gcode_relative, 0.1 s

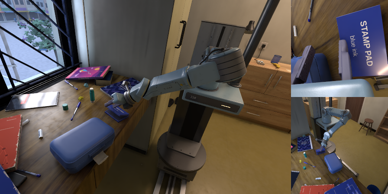R 467 -407 65, 15 -74 -65, -79 30 -54, 45. Base. Camera 1010 -90 527, -81 -24 -54, -35 93 11

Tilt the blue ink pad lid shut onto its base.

G91 G1 X1.4 Y-0.3 Z-6.6 A-0.8 B-2.1 C0.4 S45.0
